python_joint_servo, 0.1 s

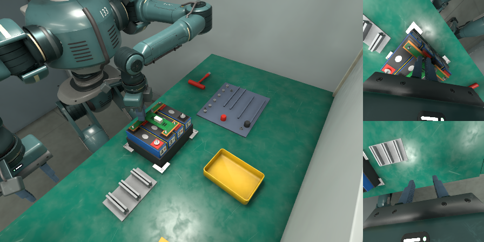R joints 101 75 -89 110 -84 99 -150, 400 -372 991, 0 0 -100, 8 -100 0, 46. L joints 93 10 -93 104 -86 87 130, 354 -42 926, -2 -1 -100, -59 81 0, 9. Torso joints 355. Base. Camera 791 -312 1425, -47 49 -73, 76 65 -4
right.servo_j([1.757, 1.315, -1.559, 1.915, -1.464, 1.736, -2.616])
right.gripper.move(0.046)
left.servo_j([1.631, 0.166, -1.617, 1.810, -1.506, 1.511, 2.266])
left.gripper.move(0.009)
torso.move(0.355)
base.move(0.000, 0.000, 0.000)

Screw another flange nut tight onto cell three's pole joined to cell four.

left.servo_j([1.622, 0.161, -1.608, 1.804, -1.510, 1.529, 1.808])
left.gripper.move(0.000)
